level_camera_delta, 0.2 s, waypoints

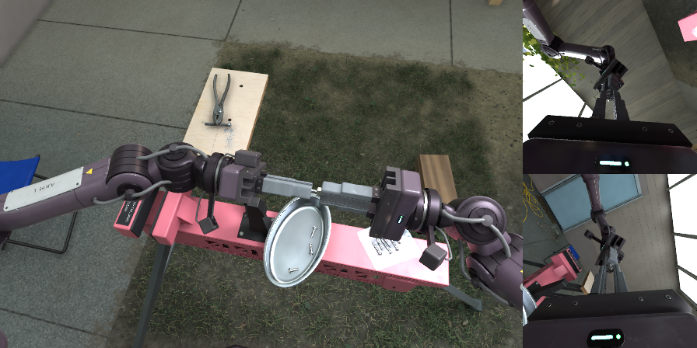R 73 509 248, -97 0 23, 7 -96 28, 12. L 36 509 257, 97 0 -23, 15 77 62, 12. Camera 878, -5 87 49, 100 6 0

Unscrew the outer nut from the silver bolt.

R499500501558499486488 L498500502442500513513
